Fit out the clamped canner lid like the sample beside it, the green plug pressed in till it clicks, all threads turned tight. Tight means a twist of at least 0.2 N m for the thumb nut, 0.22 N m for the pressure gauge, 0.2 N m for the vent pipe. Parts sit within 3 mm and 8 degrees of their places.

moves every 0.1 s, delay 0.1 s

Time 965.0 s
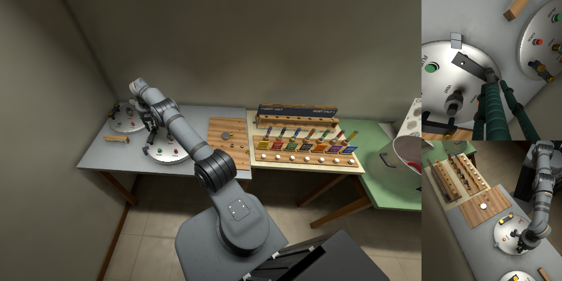C552 R412687420489599513402488513042e457610365 E472551

hold
hold
hold
hold
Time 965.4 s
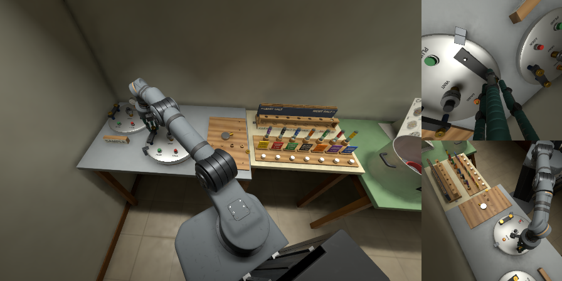C552 R412687420489598514401488511032e458609365 E472551

hold
hold
hold
R499500500499504501500
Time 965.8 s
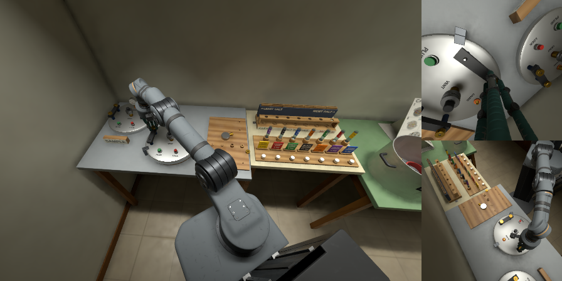C552 R412687420489598514401488511025e458609365 E472551

R499500500497524504500
R499500500495545507500
R499500500494555508500e502502500
R499500500494557508500
